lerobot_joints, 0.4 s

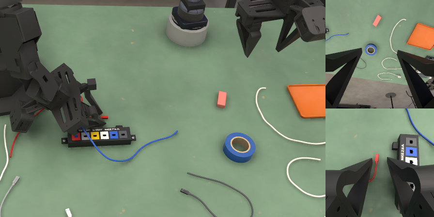R joints 16 -7 160 75 39 44, 221 -294 811, 4 64 -77, 100 -5 1, 27. L joints 65 40 35 -3 105 64, 288 -5 995, 4 2 -100, 1 100 2, 66. Camera 808 -504 1528, -59 35 -73, 37 92 15
{"right_j1.pos": 16.5, "right_j2.pos": -7.4, "right_j3.pos": 159.7, "right_j4.pos": 75.0, "right_j5.pos": 38.7, "right_j6.pos": 43.5, "right_grip.pos": 42, "left_j1.pos": 65.3, "left_j2.pos": 39.7, "left_j3.pos": 35.3, "left_j4.pos": -2.6, "left_j5.pos": 105.1, "left_j6.pos": 64.3, "left_grip.pos": 100}

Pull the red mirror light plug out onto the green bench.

{"right_j1.pos": 14.6, "right_j2.pos": -14.4, "right_j3.pos": 158.9, "right_j4.pos": 66.5, "right_j5.pos": 41.2, "right_j6.pos": 53.5, "right_grip.pos": 43, "left_j1.pos": 65.3, "left_j2.pos": 39.7, "left_j3.pos": 35.3, "left_j4.pos": -2.6, "left_j5.pos": 105.1, "left_j6.pos": 64.3, "left_grip.pos": 100}
